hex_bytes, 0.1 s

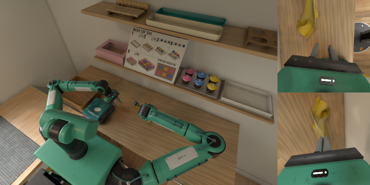R 78 859 564, 19 84 50, 45 -53 72, 5. L -159 878 654, 46 89 -9, -60 23 -76, 33. Base. Camera 1091, 0 75 66, 100 0 0

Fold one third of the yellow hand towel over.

85184370C7B581181CF0380A8117EB8038397C2B34800800800
